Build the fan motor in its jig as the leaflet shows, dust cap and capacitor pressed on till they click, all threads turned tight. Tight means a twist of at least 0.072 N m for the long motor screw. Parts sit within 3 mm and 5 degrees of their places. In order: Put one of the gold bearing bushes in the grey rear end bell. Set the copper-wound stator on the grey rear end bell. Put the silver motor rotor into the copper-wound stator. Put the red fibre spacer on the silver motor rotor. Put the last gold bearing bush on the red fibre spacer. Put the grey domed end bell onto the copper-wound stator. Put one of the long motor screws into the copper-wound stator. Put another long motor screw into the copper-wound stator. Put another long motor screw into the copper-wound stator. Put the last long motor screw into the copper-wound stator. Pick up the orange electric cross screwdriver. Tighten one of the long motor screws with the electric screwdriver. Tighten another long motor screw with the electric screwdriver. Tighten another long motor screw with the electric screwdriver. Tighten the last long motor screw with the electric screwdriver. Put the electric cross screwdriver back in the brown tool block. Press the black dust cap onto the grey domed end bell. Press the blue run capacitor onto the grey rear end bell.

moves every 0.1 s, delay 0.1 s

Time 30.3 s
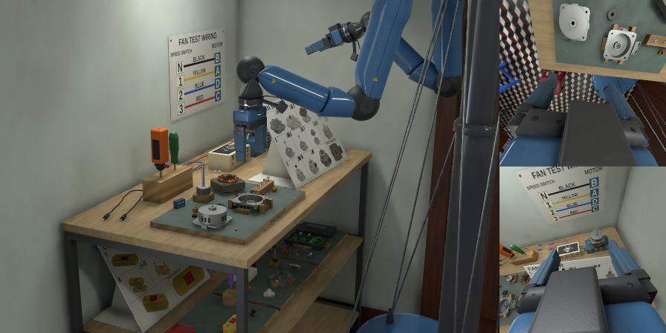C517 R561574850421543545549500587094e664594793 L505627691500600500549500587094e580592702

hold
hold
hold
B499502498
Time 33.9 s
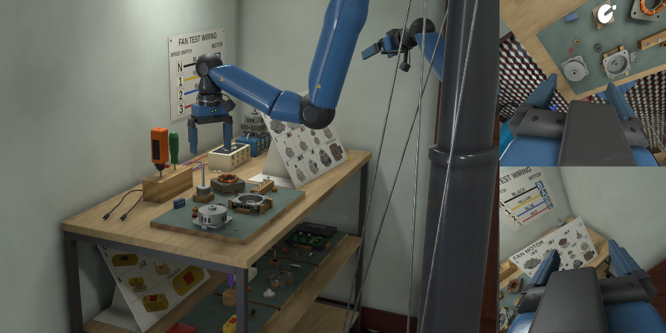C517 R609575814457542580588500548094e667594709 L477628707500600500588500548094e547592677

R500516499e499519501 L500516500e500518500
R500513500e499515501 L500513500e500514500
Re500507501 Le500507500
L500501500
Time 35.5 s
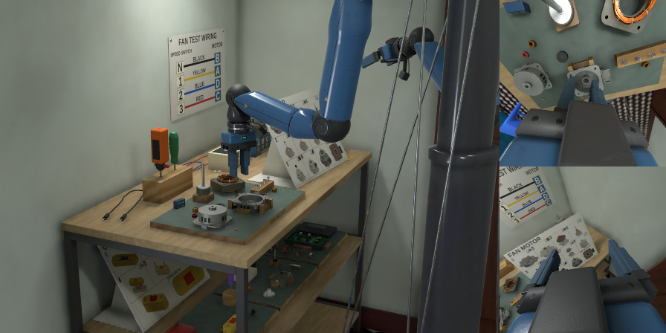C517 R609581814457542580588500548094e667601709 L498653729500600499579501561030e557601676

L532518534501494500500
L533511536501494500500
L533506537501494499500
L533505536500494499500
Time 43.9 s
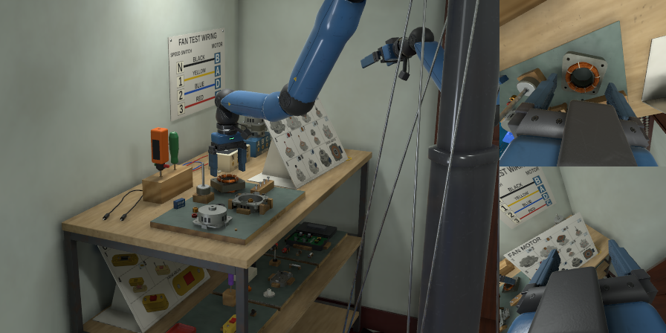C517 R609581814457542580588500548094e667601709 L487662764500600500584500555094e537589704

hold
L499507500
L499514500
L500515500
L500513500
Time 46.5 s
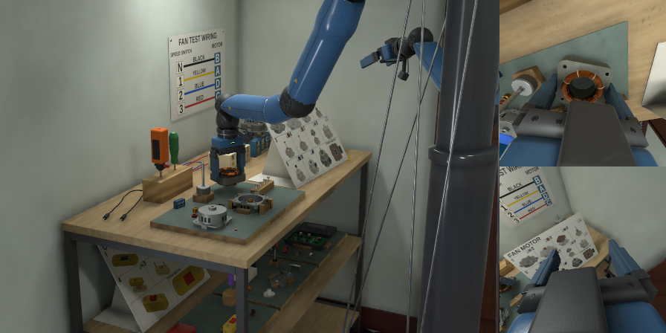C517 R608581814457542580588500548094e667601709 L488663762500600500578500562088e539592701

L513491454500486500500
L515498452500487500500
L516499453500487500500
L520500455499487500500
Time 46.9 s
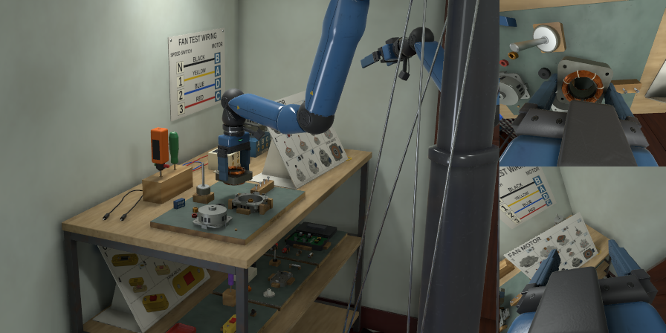C517 R609581814457542580588500548094e667601709 L493658742500600501562500578088e550599685

L524501460499487500500
L522501470500489500500
L518501480500492500500
L509499491500496500500
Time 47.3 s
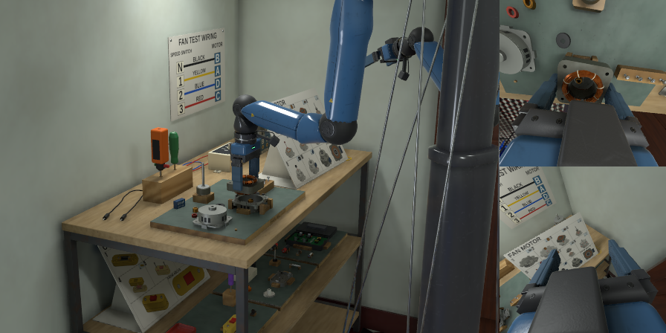C517 R609581814457542580588500548094e667601709 L503659724500600500546500589088e563601672

L502498498
L500498501
hold
L501498500
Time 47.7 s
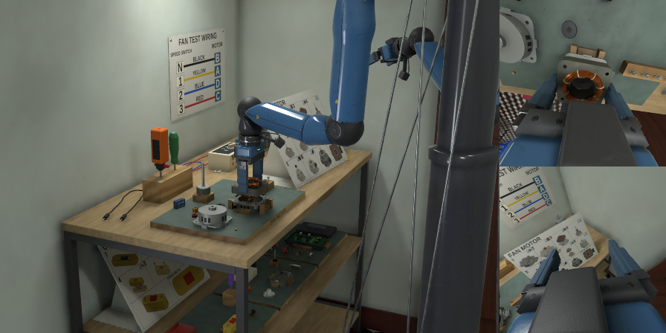C517 R609581814457542580588500548094e667601709 L505660722500600500543500590088e565602669

L501502499
L502506499
L501505499
L500504500
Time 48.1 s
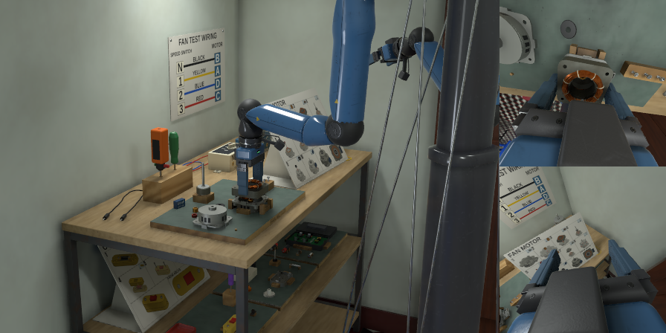C517 R609581814457542580588500548094e667601709 L505662722500600500543500590088e565602669

L500504500
L501503500
L501502500
L501503500
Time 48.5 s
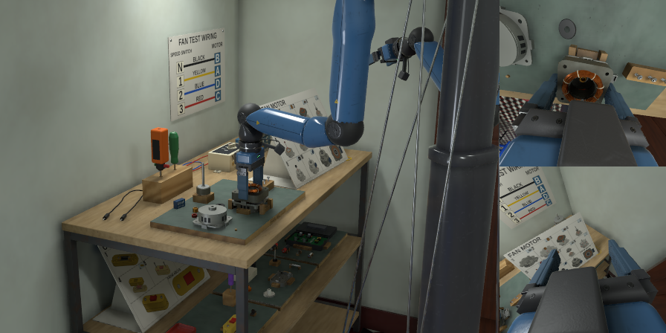C517 R608581814457542580588500548094e667601709 L505665722500600500543500590088e565602669

hold
hold
L500498499500499500500
hold
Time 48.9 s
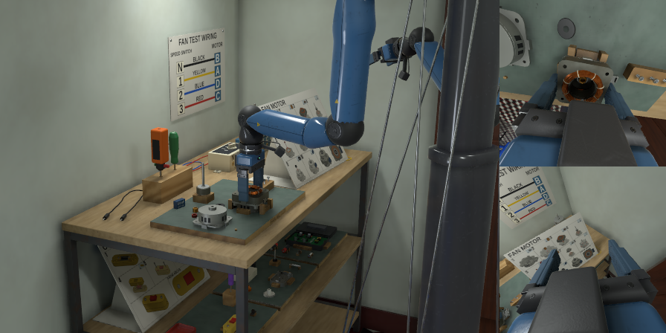C517 R609581814457542580588500548094e667601709 L505666722500600500543500590088e565602669

L500498500500500500500
L500500500500500500510
hold
hold
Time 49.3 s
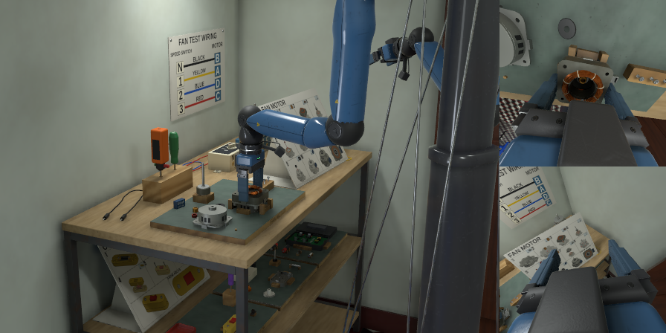C517 R609581814457542580588500548094e667601709 L505666722500600500543500591088e565602669

hold
hold
hold
L501499500
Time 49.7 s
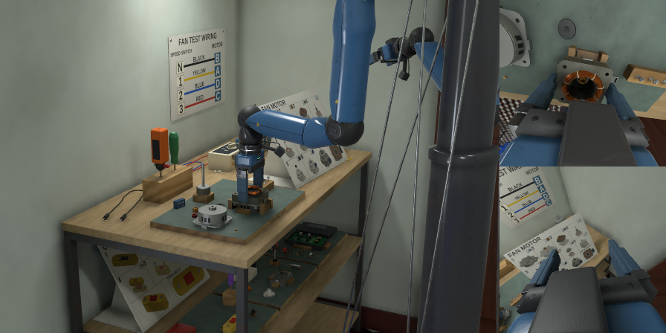C517 R609581814457542580588500548094e667601709 L505666722500600500542500591094e565602669

L501493500
L500485500
L500478499
L499472500500501500500
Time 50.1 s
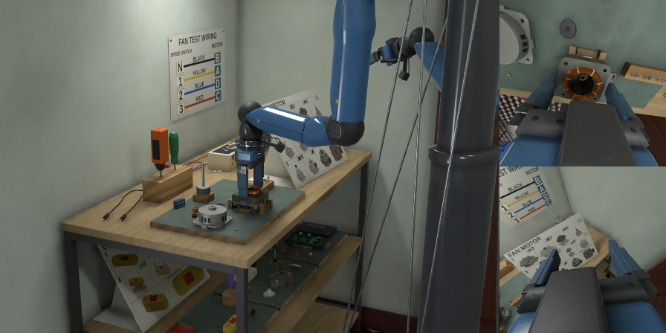C517 R609581814457542580588500548094e667601709 L505662722500600501542500591094e565602669

L494465503500504500500
L486462507500508500460
L473471513499509500460
L462482518499509500460
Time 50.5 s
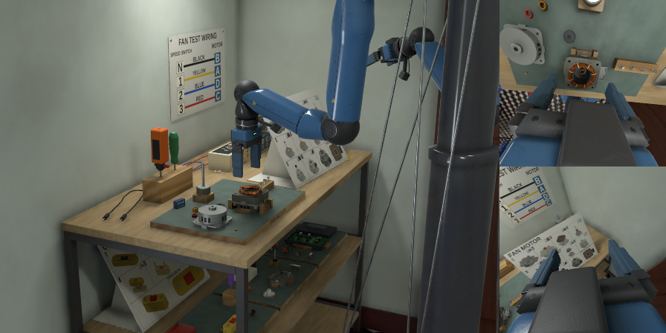C517 R609581814457542580588500548094e667601709 L501647724500600501550500587094e563601672

L457491520500509500500
L457496520500508500500
L457497520500507500460
L459497519500507500466
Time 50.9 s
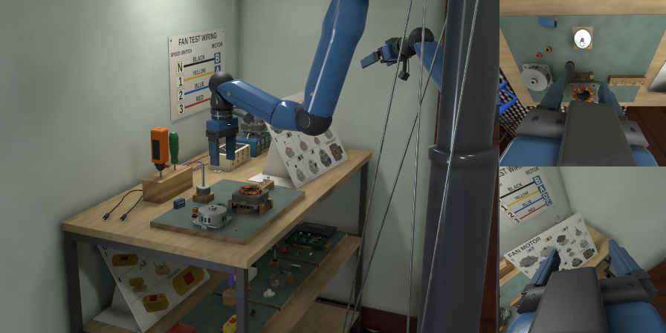C517 R609581814457542580588500548094e667601709 L482643733500600500561500580057e547598684

L468498515500506501500
L478499510500504501500
L489499505
L497499502
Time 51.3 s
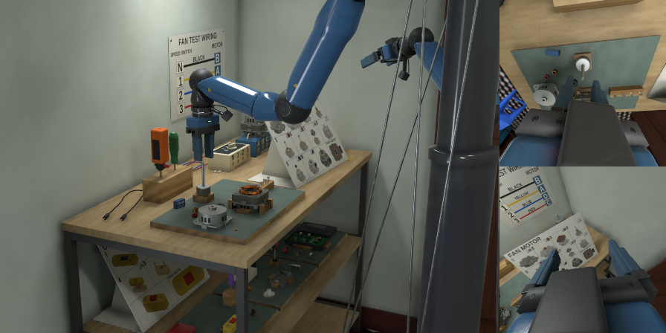C517 R609581814457542580588500548094e667601709 L469643739500600500567500575030e534592692

hold
hold
hold
hold
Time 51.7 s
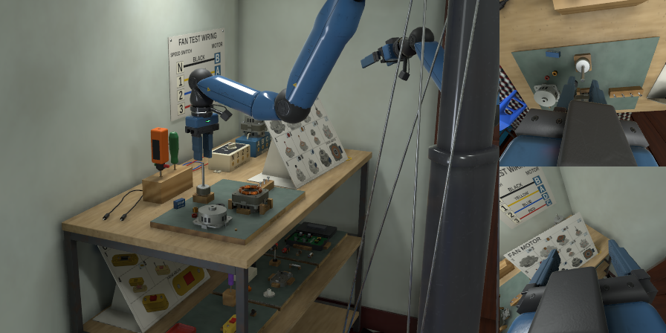C517 R609581814457542580588500548094e667601709 L469643739500600500567500575030e533592693

L500511500
L500523500
L500527500
L500526500
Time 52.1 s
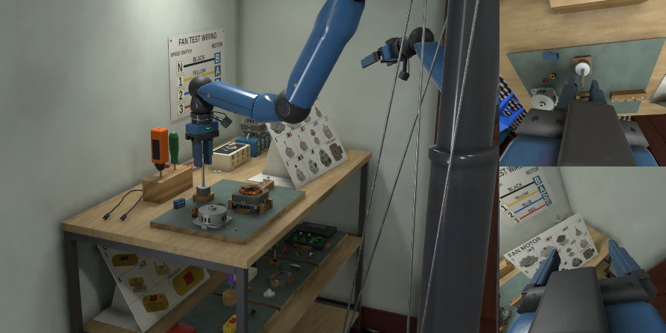C517 R609581814457542580588500548094e667601709 L469649739500600500567500575030e533592693

L500521500
L500514500
L500506500
hold
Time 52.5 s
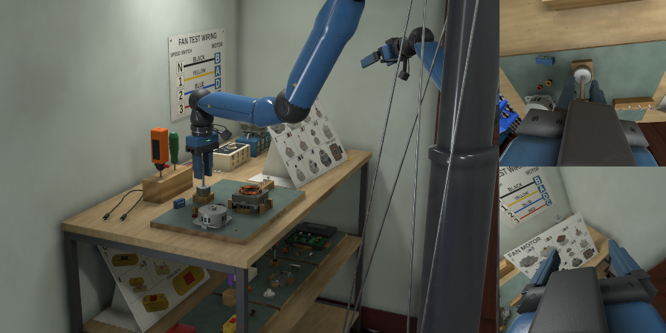C517 R609581814457542580588500548094e667601709 L469658739500600500567500575030e533592693

L501500500
L500500500500500500470
L500500500
hold
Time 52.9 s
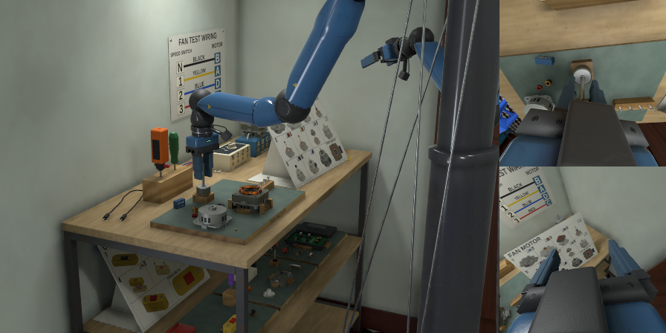C517 R609581814457542580588500548094e667601709 L469658740500600500567500575030e533592693

hold
hold
hold
hold
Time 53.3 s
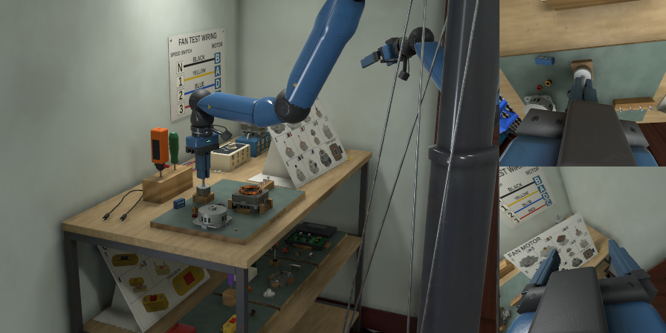C517 R609581814457542580588500548094e667601709 L469658740500600500567500575008e533592693

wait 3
L500494500
L500488500
L500484500
L501481500
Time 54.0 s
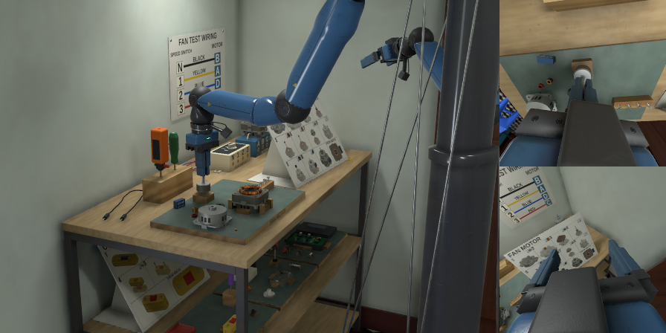C517 R609581814457542580588500548094e667601709 L469655740500600500567500575008e533592693

L505474498
L510468495
L518473491
L525482488
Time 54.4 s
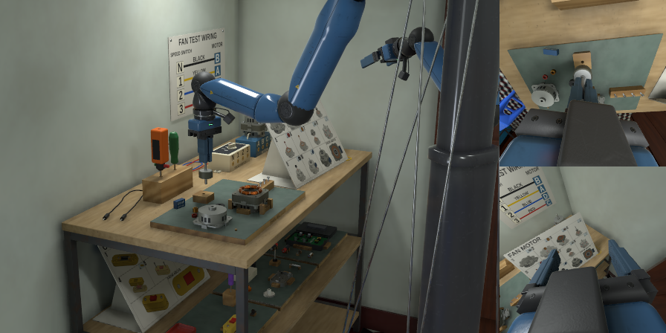C517 R609581814457542580588500548094e667601709 L472643738500600500567500575008e535593691

L529491486
L531496485
L532498485
L531499485
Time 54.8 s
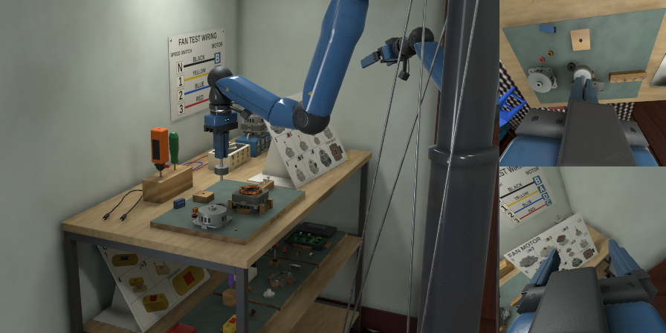C517 R609581814457542580588500548094e667601709 L485640732500600500567500575008e545598685

L531499485
L531499485
L531499485
L529500486
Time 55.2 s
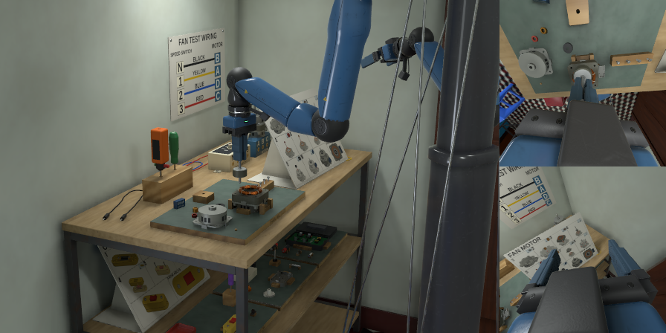C517 R609581814457542580588500548094e667601709 L499640725500600500567500575008e557601676

L518507492
L505514498
L500515500
L499510500
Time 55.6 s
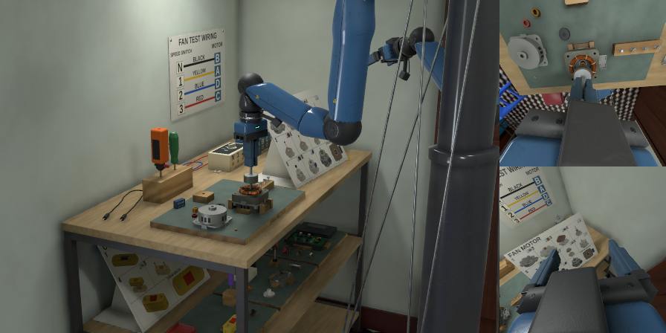C517 R609581814457542580588500548094e667601709 L505644722500600500567500575008e564602671

L500504500
hold
L501499500
hold
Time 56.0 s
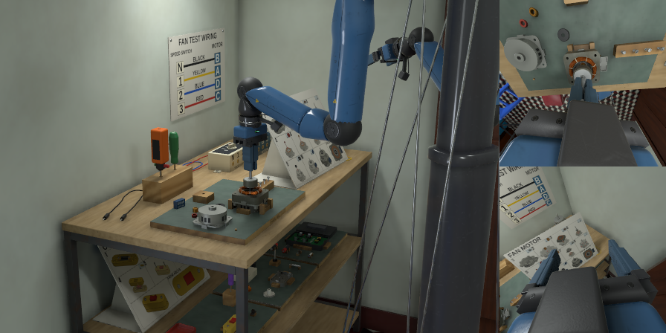C517 R609581814457542580588500548094e667601709 L505646722500600500567500575008e564602670

hold
hold
L500504500
L500509500
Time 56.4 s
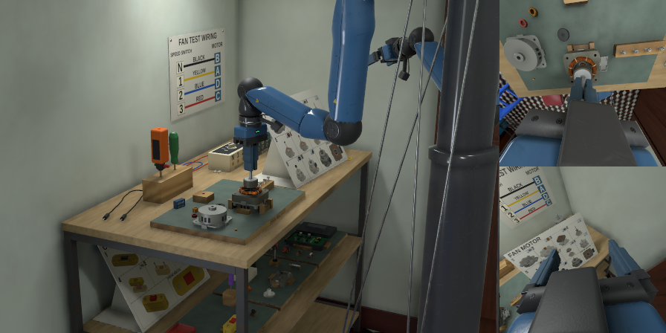C517 R609581814457542580588500548094e667601709 L505646722500600500567500575008e564602670

L500509499
L500507499
L500506500
L500505500
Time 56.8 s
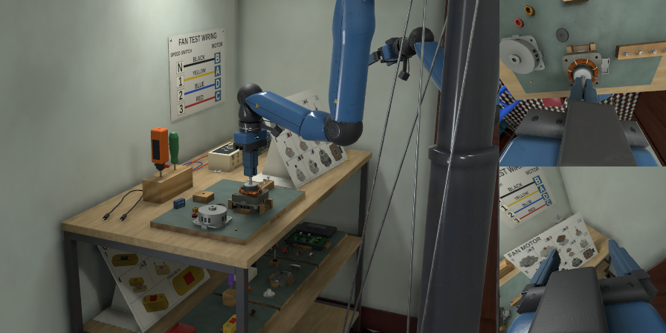C517 R609581814457542580588500548094e667601709 L505651722500600500567500575008e565602670

L501503500
hold
hold
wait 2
L500505500
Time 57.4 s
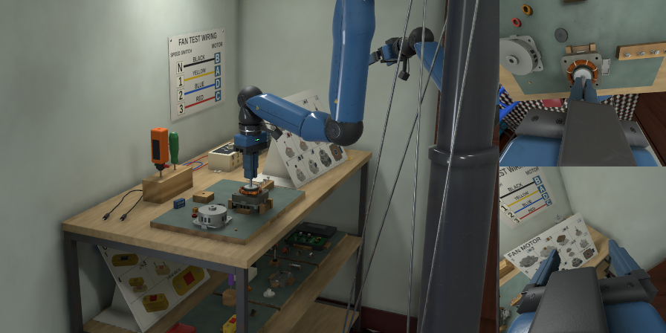C517 R609581814457542580588500548094e667601709 L505652722500600500567500575008e565602670

L500510500
L500509499
L500506500
hold
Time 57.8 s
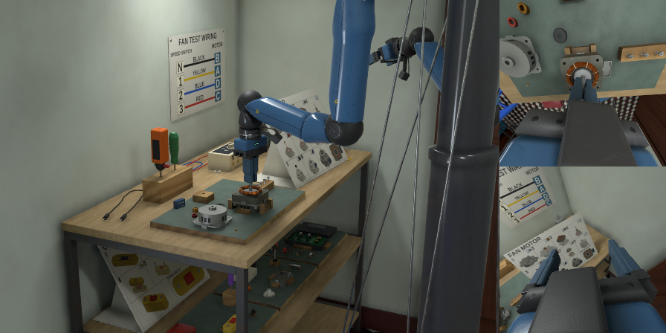C517 R609581814457542580588500548094e667601709 L505656722500600500567500575008e565602670

hold
hold
L500501500500500500510
hold
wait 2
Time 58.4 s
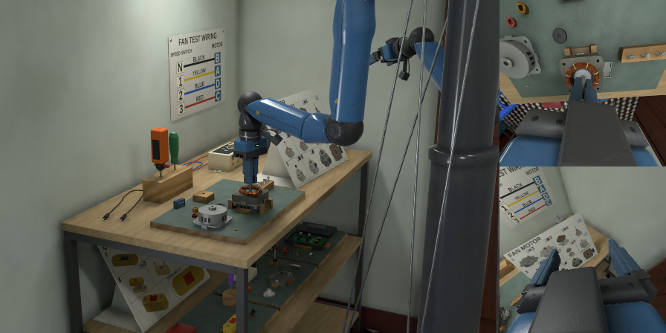C517 R609581814457542580588500548094e667601709 L505656722500600500567500575008e565602670

hold
hold
L500494499
L501484499
